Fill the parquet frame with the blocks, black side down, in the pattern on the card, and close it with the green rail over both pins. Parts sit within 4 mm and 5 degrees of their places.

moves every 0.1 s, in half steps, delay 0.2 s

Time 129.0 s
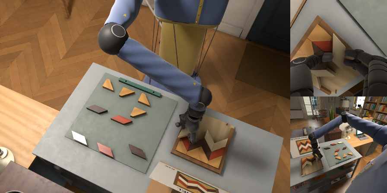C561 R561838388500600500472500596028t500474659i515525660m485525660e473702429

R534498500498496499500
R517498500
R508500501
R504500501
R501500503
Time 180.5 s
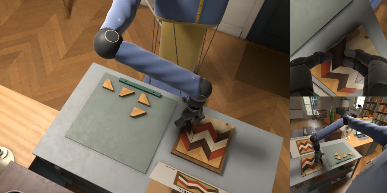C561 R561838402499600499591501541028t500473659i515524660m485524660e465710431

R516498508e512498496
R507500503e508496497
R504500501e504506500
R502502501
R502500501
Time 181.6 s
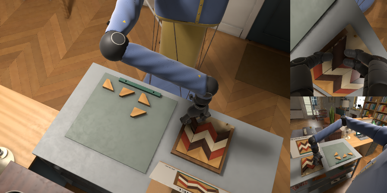C561 R567840405500600500594500535028t500473659i515524660m485524660e471712430

R502516494
R498514495
R499510497
R501504498
hold
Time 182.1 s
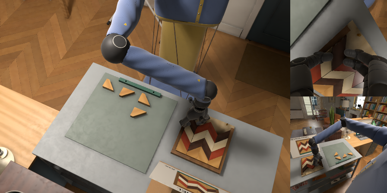C561 R567845403500600500594500535028t500473659i515524660m485524660e472715429

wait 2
R502498501t500503499i500497499m500497499
Rt500500499i500499500m500499500
Rt500498500i500502500m500502500
Rt500497500i500503500m500503500
Rt500495500i500506500m500506500
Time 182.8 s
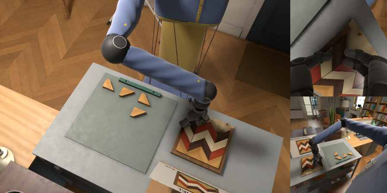C561 R567846403500600500594500535028t500473658i515524660m485524660e472716429

Rt500494500i500507500m500507500
Rm500506500
hold
hold
hold
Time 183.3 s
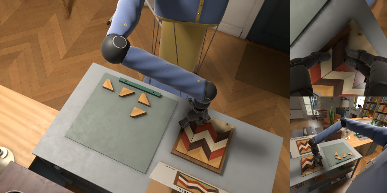C561 R567846403500600500594500535043t500466658i515532660m485532660e472716429

R501486503499498502500
R496466505499494502500
R485458511500478500500
R468466522502454501500
R449480532502432501500e458460514
R436490537500414500500e445458519
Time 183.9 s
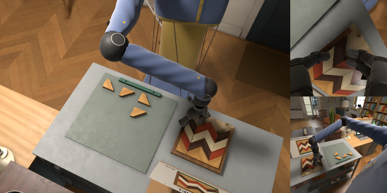C561 R565840404499600499590501543044t500466658i515532660m485533660e470712430

R430496541500406500500e439464524
R429498543501406503500e444466523
R432498542501406503500e443468525
R435498541502408501500e447468526
R433500540502410501500
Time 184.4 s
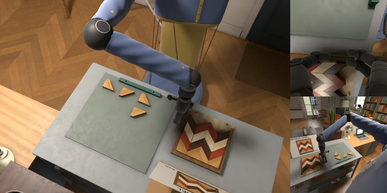C561 R547838414500600499533501595044t500466658i515532660m485533660e455700435

R433498540502410501500
R433498540502410501500e446472533
R435498539501412503500e449470532
R438496538499414502500e453474533
R438496538502414501500e449476536
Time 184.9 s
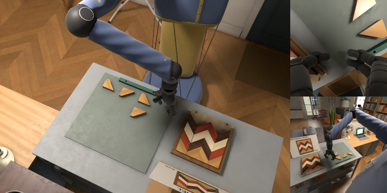C561 R528838425501600499448501585044t500466658i515532660m485533660e440691443

R438498538502414501500e449480538
R438498538500414500500e448480540
R438502538500416500500
R441506537501418503500
R452510529501434503500e458510531
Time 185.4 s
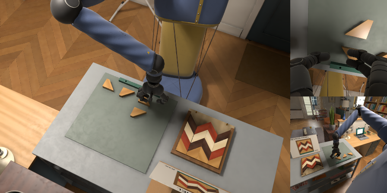C561 R510838435501600499402501519044t500466658i515532660m485533660e427684453

R471512519500456500500e453534531
R487510510500478500500e463542522
R496504505e478534513
Re486520508
hold
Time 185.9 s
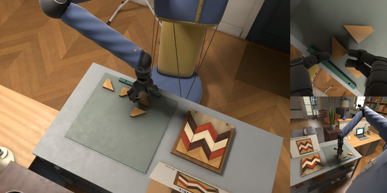C561 R499841442501600500406501466044t500466658i515532660m485533660e415688462

hold
R504510501500498500500e486534508
R504524501e482560508
R502528501e479568511
R504524501e477566515
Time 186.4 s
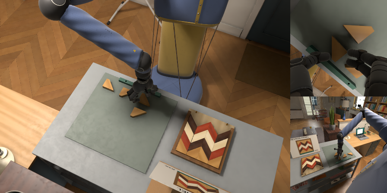C561 R499842442501600500406501466044t500466658i515532660m485533660e413693463

R503516503e485546511
R504502501
hold
hold
Rt500502500i500496500m500495500
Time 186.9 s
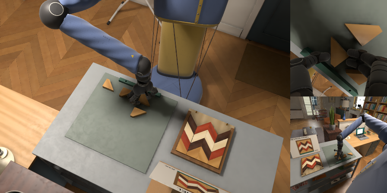C561 R499848442501600500406501466044t500466658i515532660m485533660e410705464

Rt500503500i500495500
Rt500503500i500495500m500495500
Rt500506500i500495500m500495500
Ri500498500m500495500
Rt500500499i500499499m500499499
